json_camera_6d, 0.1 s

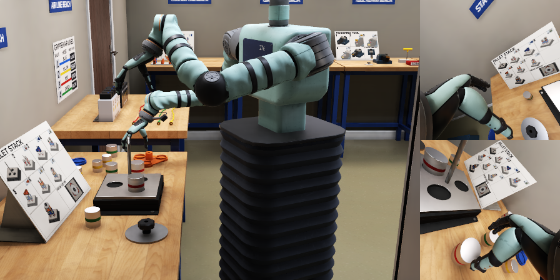R -293 30 1960, 0 96 28, -87 14 -47, 69, tips 13 -1 104, 18 80 106, 3 80 105. L -222 -150 1456, 0 96 28, 91 -12 39, 81, tips 13 10 103, 18 -89 104, 3 -90 105. Base. Camera 707, 0 -96 -28
{"right": {"position": [-0.293, 0.030, 1.960], "rotation": [0.491, 0.245, -0.836, -0.871, 0.141, -0.470], "gripper": 0.069, "thumb": [0.013, -0.001, 0.104], "index": [0.018, 0.080, 0.106], "middle": [0.003, 0.080, 0.105]}, "left": {"position": [-0.222, -0.150, 1.456], "rotation": [-0.410, -0.259, 0.875, 0.912, -0.116, 0.393], "gripper": 0.081, "thumb": [0.013, 0.010, 0.103], "index": [0.018, -0.089, 0.104], "middle": [0.003, -0.090, 0.105]}, "base": [0.000, 0.000, 0.000]}

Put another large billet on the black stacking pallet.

{"right": {"position": [-0.293, 0.042, 1.965], "rotation": [0.490, 0.249, -0.835, -0.872, 0.142, -0.469], "gripper": 0.069, "thumb": [0.013, -0.001, 0.105], "index": [0.018, 0.080, 0.106], "middle": [0.003, 0.081, 0.105]}, "left": {"position": [-0.223, -0.150, 1.456], "rotation": [-0.410, -0.259, 0.874, 0.912, -0.115, 0.394], "gripper": 0.081, "thumb": [0.013, 0.010, 0.103], "index": [0.018, -0.089, 0.104], "middle": [0.003, -0.090, 0.105]}, "base": [0.000, 0.000, 0.000]}
